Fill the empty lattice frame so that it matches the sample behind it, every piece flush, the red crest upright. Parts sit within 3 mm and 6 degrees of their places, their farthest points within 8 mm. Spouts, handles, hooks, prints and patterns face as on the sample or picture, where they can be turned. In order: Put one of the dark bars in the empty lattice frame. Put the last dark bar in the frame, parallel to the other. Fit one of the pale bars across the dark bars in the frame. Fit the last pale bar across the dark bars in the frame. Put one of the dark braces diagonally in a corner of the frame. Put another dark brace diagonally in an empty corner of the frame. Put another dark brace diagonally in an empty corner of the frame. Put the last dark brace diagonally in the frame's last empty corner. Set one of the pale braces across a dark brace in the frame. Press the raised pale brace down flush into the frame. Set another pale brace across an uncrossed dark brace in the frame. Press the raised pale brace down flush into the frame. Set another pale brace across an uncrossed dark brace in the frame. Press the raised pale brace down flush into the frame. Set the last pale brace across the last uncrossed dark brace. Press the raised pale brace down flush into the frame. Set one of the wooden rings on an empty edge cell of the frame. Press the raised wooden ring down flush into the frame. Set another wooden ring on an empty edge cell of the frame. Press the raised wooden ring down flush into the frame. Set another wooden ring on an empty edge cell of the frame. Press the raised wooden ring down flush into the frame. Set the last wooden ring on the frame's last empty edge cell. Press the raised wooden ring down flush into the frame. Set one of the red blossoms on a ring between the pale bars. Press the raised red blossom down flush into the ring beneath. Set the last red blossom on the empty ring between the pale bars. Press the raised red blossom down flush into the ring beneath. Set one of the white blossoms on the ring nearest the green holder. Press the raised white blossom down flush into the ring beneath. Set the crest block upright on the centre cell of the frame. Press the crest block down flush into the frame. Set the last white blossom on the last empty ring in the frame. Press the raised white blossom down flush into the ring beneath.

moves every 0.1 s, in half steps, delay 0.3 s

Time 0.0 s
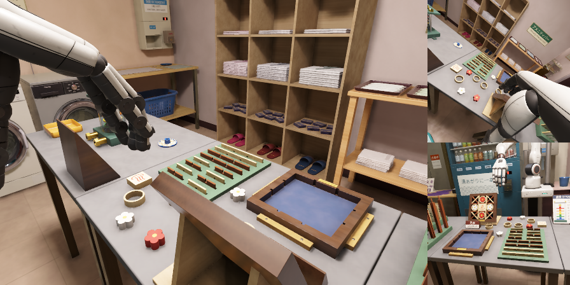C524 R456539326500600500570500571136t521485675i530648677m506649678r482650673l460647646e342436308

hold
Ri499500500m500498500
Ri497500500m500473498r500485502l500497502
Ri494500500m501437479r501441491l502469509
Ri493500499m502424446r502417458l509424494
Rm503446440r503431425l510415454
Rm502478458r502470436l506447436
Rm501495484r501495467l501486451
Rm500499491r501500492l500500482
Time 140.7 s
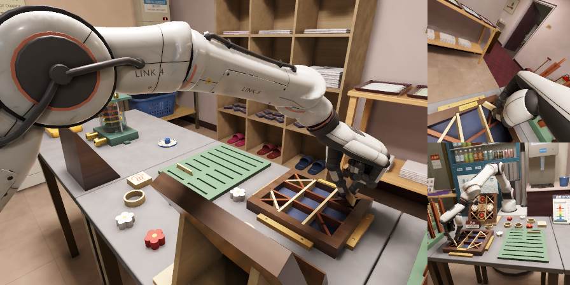C524 R583592384511599506599490492000t521555676i523578678m509564589r486560580l469559573e464511315

R498504499
R500504498
R500504498
R499502496
R499500496498500499500
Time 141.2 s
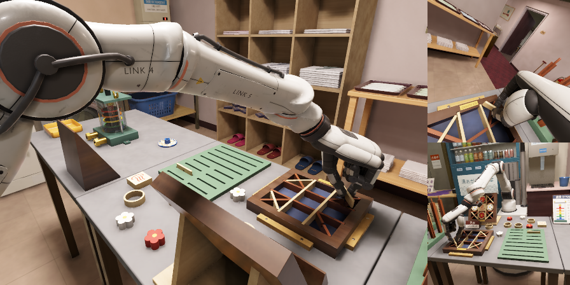C524 R582593384517598505598484491000t522555676i523578678m509564589r486561580l469559573e462510314

R500498498496500499500
R498502500494500499500
R499504502
R499504502496500501500
hold
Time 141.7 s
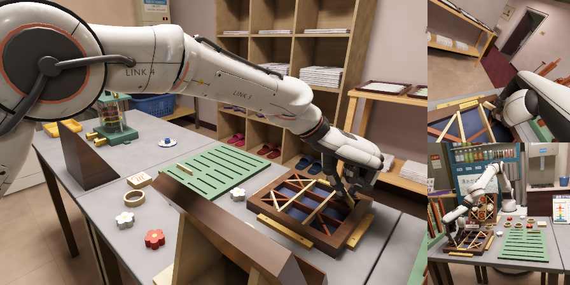C524 R583594384517598503598483492000t522555676i523578678m509564589r486561580l469559573e462510315

hold
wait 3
R500498500t501504499i501496499
R500496500t501500500i500499500
R498496500t500499500i500501500
R498494499t500499500i500502500
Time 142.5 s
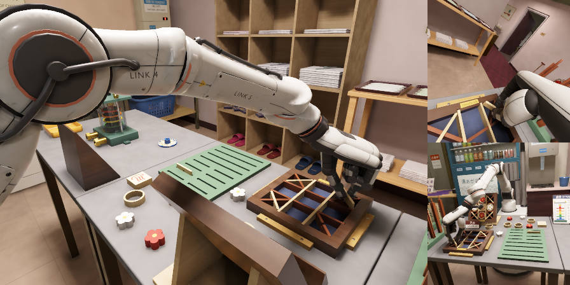C524 R582594384517599501598483492000t522555676i523578678m509564589r486561580l469559573e462511316

R498486499t500498500i500502500
R500478498i499502500
R500474498t500498500m500500503r500499502l500499502
R500474498t500498500i499502500m500499507l501497504
R496480499500500508500i500502500m500496508r500497509l501497508
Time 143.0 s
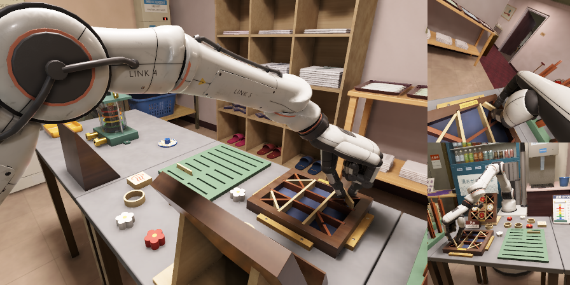C524 R582593384517599501598483492000t522552677i523580678m509564589r486561580l469559573e462511316

R492488500500500516500i500502500m500499509r500498506l500499505
R492496502501500520500m500501506l500500503
R492498502501500522500m500502505r500500503l501500502
R492500500501500522500m500500503l501500502
R492502502501500522500m500500503r500500503l501500502
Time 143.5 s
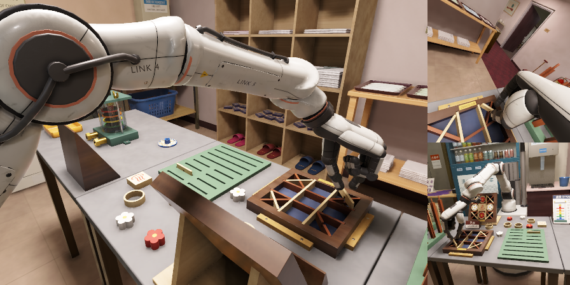C524 R581588384507600501599493492001t521550677i523583678m509562601r486558587l469556580e464512316

R494508501r500500503l500500503
R496516499m500500502
R497518497r500500503
R500520498r500499502l501499501
R500522498
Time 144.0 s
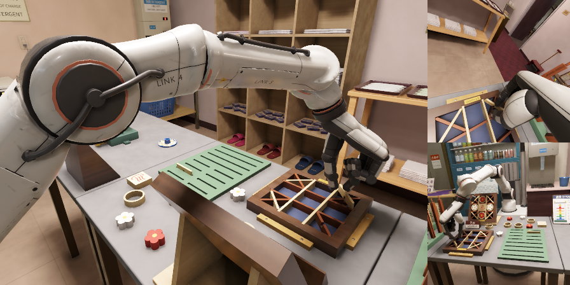C524 R579590385493600501599507492001t521550677i523583678m509562605r486558592l469556583e468517318

R498526499500500502500i499503501
R498526499
R497530497i499505502
R495532497
Ri498508503
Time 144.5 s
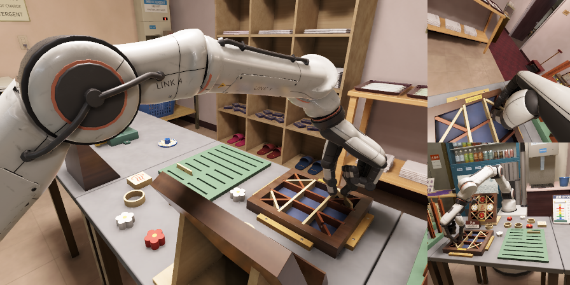C524 R579593385494600502599506492000t521550677i523579677m509562606r486557594l470555585e469517318

Ri498510503
Ri498511503
Ri498512503
Ri498513503
Ri498514504
Ri497514504
Ri498513503
